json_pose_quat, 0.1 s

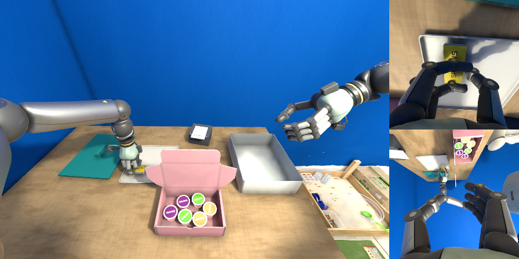R 550 -181 365, -13 81 -57, -99 -17 -1, 42, tips 0 -31 145, 23 29 147, 0 29 147, -23 29 147. L 586 375 36, -2 0 -100, 99 13 -2, 37, tips 0 28 148, 23 18 116, 0 -27 148, -23 19 115. Base. Camera 143 15 615, 80 13 -59, 17 -99 0
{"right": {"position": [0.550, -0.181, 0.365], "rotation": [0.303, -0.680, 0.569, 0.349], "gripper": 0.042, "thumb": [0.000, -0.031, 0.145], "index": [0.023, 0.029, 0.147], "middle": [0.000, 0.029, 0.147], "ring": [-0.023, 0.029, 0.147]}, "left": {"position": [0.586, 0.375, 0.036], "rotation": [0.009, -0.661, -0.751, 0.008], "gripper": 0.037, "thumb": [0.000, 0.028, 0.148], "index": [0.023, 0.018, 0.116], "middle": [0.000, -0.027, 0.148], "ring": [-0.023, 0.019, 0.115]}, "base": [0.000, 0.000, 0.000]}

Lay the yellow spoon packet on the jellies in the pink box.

{"right": {"position": [0.549, -0.181, 0.366], "index": [0.023, 0.029, 0.146], "middle": [0.000, 0.029, 0.146], "ring": [-0.023, 0.029, 0.146]}, "left": {"position": [0.586, 0.375, 0.072], "rotation": [0.010, -0.660, -0.751, 0.009], "gripper": 0.022, "thumb": [0.000, 0.025, 0.148], "index": [0.023, 0.019, 0.116], "middle": [0.000, -0.024, 0.147], "ring": [-0.023, 0.019, 0.116]}}
